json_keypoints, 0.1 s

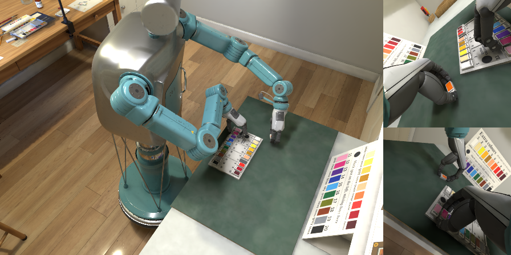R 404 46 32, 1 0 -100, 96 -27 1, 34, tips 15 22 124, 21 70 126, 4 71 126. L 567 71 25, 0 0 -100, -21 98 1, 34, tips 15 -22 124, 21 -71 125, 4 -71 126. Base. Camera 446 -887 1102, -17 64 -75, 96 27 1
{"right": {"points": [402.4, 46.7, 151.7, 377.6, 53.7, 31.4, 429.6, 39.1, 31.9], "thumb": [15.0, 21.6, 124.4], "index": [21.2, 70.4, 125.6], "middle": [3.9, 70.7, 125.8]}, "left": {"points": [567.5, 70.8, 144.7, 561.4, 97.5, 24.9, 572.7, 45.2, 24.6], "thumb": [15.1, -22.3, 124.2], "index": [21.0, -71.0, 125.2], "middle": [4.3, -70.7, 125.5]}, "base": [0.0, 0.0, 0.000]}

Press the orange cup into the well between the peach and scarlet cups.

{"right": {"points": [402.4, 46.6, 163.7, 374.3, 54.6, 43.4, 432.9, 38.1, 44.0], "thumb": [15.0, 18.3, 124.4], "index": [21.2, 73.7, 125.5], "middle": [3.9, 74.7, 125.7]}, "left": {"points": [567.4, 70.8, 144.8, 561.7, 95.8, 24.9, 572.3, 46.8, 24.6], "thumb": [15.1, -23.4, 124.2], "index": [21.0, -70.0, 125.2], "middle": [4.3, -69.8, 125.5]}, "base": [0.1, 0.1, 0.000]}
